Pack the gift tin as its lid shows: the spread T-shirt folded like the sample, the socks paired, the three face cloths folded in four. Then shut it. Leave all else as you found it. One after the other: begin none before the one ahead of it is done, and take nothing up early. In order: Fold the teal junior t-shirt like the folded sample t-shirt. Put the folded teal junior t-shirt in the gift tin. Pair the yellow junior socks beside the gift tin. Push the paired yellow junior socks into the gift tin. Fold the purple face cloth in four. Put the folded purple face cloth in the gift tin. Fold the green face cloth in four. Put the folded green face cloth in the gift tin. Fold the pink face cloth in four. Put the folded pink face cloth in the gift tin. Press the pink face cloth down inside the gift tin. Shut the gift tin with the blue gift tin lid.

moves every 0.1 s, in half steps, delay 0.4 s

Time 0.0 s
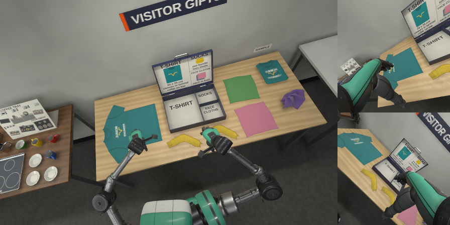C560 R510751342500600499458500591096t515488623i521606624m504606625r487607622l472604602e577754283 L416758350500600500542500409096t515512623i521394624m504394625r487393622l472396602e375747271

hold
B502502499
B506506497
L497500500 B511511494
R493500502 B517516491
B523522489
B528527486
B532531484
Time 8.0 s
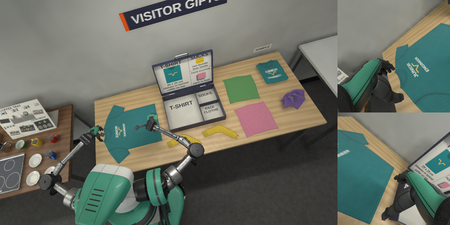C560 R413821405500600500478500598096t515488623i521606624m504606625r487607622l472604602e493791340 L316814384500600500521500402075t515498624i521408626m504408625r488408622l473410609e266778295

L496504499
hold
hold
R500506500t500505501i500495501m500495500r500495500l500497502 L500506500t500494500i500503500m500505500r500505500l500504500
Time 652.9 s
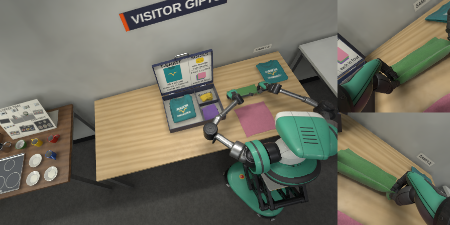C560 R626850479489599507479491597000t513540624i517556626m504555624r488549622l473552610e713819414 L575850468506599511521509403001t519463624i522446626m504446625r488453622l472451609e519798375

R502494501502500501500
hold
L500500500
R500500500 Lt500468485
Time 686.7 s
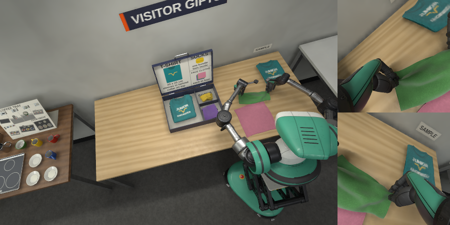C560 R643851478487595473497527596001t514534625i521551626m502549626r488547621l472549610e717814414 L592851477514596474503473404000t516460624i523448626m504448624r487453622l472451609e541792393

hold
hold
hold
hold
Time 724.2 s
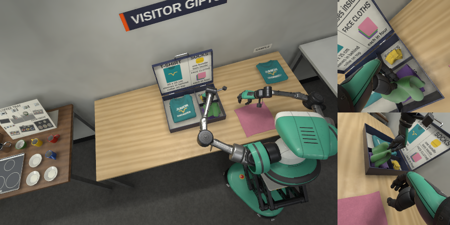C560 R585827440492600504410491543029t515525624i521568625m504569625r488569621l472570609e693807424 L526825445508595469523468408001t508466624i522453625m504447626r487452622l472451609e508781355

L510466472512502502500
L508472468512502502500
L508478465510502503500
L511484462509500502500
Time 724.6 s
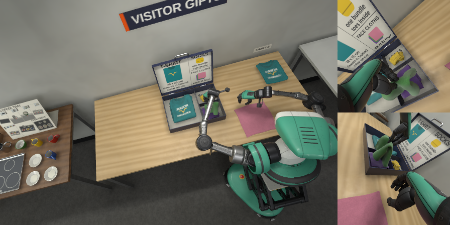C560 R585827440492600504410491543029t515525624i521568625m504569625r488569621l472570609e693807424 L528815440505597478522477405001t508466624i522452625m504447627r487452622l472451609e505779348

L513488456507500501500
L513488451507500501500m501512494
L511490449506500502500
L513492451506500502500
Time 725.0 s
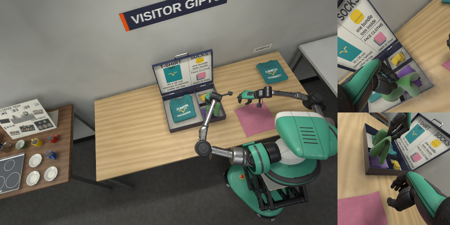C560 R585827440492600504410491543029t515525624i521568625m504569625r488569621l472570609e693807424 L530811433503599486522485404001t508465624i522452625m504447627r487452622l472451609e503781340

L512496455504500501500
L511504459504502501500
L508520465
L506534471
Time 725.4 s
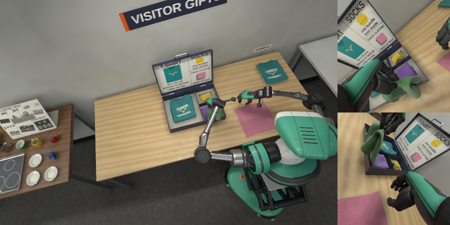C560 R585827440492600504410491543029t515525624i521568625m504569625r488569621l472570609e693807424 L532809423502600491522491403001t508465624i522452625m504446627r487452622l472451609e502784330

L502544486497500497500
L500546500493500496500
R500500500 L498546509490500497500
L497540516488500498500
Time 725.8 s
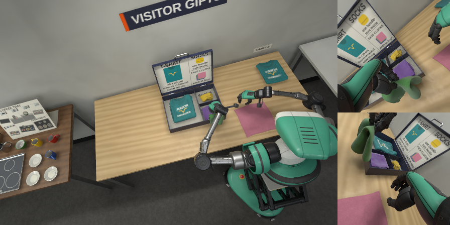C560 R585827440492600504410491543029t515525624i521568625m504569625r488569621l472570609e693807424 L534812415501600493521493403001t508465624i522452625m504446627r487452622l472451609e502788322

L495532525488500498500
L493522533487500497500
L491516542485500496500e501480555
L490516549484500497500e503476559
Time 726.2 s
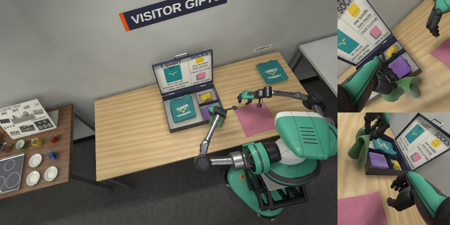C560 R585827440492600504410491543029t515525624i521568625m504569625r488569621l472570609e693807424 L534822416503599486521486403001t508465624i522452625m504446627r487452622l472451609e502789324

L490516549486498498500
L491518545486498498500
L490520544485498496500
L491522542485496496500
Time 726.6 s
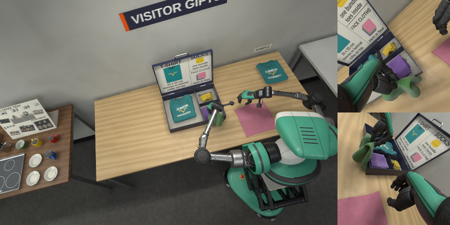C560 R585827440492600504410491543029t515525624i521568625m504569625r488569621l472570609e693806424 L532826425506597476521475405001t508465624i522452625m504447627r487452622l472451609e502785335

L491522542484496497500
L492524540484496497500
L491524539484498497500
L491524539485498496500
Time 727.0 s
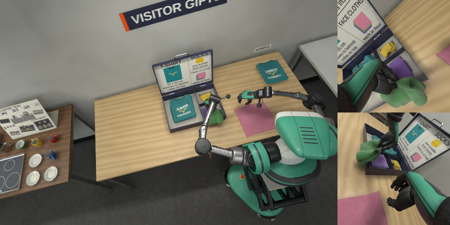C560 R585827440492600504410491543029t515525624i521568625m504569625r488569621l472570609e693807424 L530831434509593465521464409001t508465624i522452625m504447627r487452622l472451609e505783348

L492520535487498497500
L494518529491498498500e522494539
L496512520494498498500i497517492e517496527
L496508515496498499500
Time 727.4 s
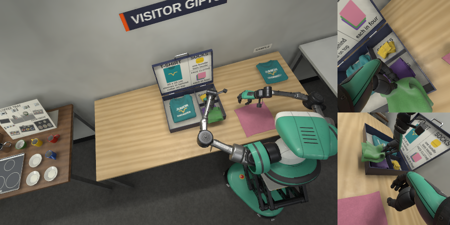C560 R585827440492600504410491543029t515525624i521568625m504569625r488569621l472570609e693807424 L528836442512588454522452415001t508465624i522453625m504447627r487452622l472451609e510783360

hold
L500500503
L500498500502500501500
hold
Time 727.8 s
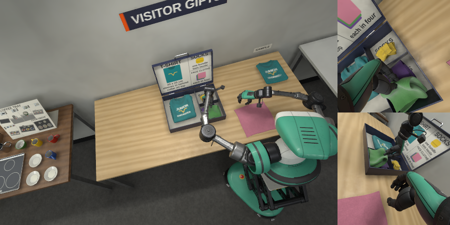C560 R585827440492600504410491543029t515525624i521568625m504569625r488569621l472570609e693806424 L527839446515585449522447418001t507466625i521453624m504447627r487452622l472451609e513783367

hold
L500500503
L499502504
L499506507
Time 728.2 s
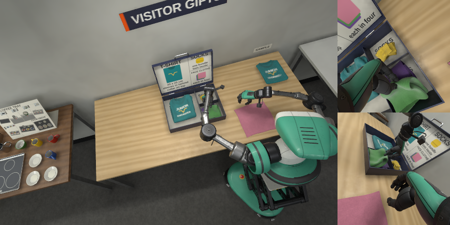C560 R585827440492600504410491543029t515525624i521568625m504569625r488569621l472570609e693807424 L527839447514585449522447418001t507466625i521453624m504447627r487452622l472451609e514783367

L501508508
L499510510
L498510512
L498510512
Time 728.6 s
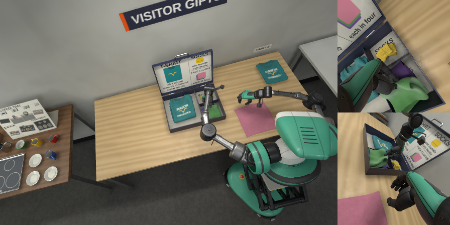C560 R585827440492600504410491543029t515525624i521568625m504569625r488569621l472570609e693807424 L527840448514585449523447418001t507466625i521453624m504447627r487452622l472451609e514783368

L497508513
L498508512
L499506510
L499504507
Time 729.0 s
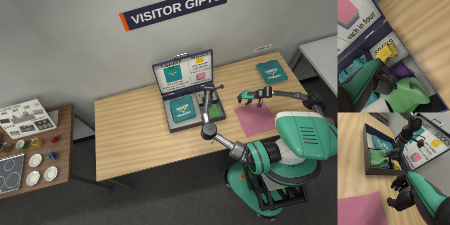C560 R585827440492600504410491543029t515525624i521568625m504569625r488569621l472570609e693807424 L526842450514585449523447418001t507466625i521453624m504447627r487452622l472451609e516784371

L498502506
hold
hold
hold
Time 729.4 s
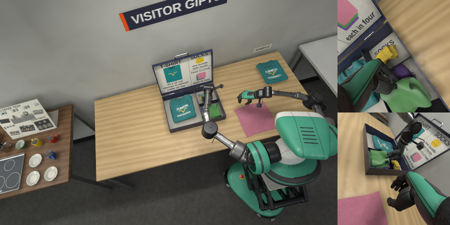C560 R585827440492600504410491543029t515525624i521568625m504569625r488569621l472570609e693807424 L526843452514585449523447418001t507466625i521453625m504447627r487452622l472451609e517785373

L501498498502500501500t511468487i498513493m500509495r500499500l500498500
L501496498t509484494i500500499m500499497r500493500l498490501
L501494498504500501500t508503499i500486501m500486500r499483501l498482501
L500494500504500501500t507510500i499482501m501489499r500481500l500483500
L500494500504500501500t507513501i498484500m500488499r501485500
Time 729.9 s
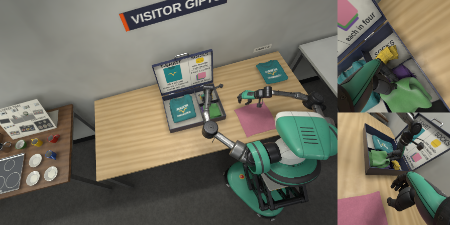C560 R585827440492600504410491543029t515525624i521568625m504569625r488569621l472570609e693807424 L526844453514585449523447418001t507466625i522453625m504447627r487452622l472451609e517785373

Lt503510500i498487499m500494499l501494499
L500496497504500501500t501503500i499495499m500497500l501496499
L500494497t499500500i500499500
L501494498504500501500r499500500
